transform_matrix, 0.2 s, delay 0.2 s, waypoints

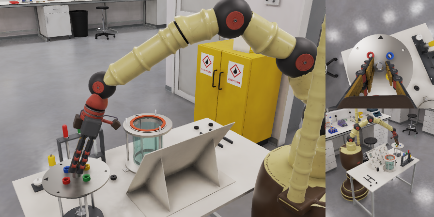R 460 668 240, 10 36 -93, 95 -30 -1, 31. Base. Camera -375 920 810, 74 -53 -41, -58 -82 1
matrix: 0.279 0.955 0.100 0.460 0.886 -0.297 0.356 0.668 0.370 -0.011 -0.929 0.240; gripper: 0.031
base: 0.000 0.000 0.000

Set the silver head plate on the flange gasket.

matrix: 0.279 0.954 0.105 0.460 0.885 -0.298 0.358 0.668 0.373 -0.007 -0.928 0.260; gripper: 0.000
base: 0.000 0.001 0.000
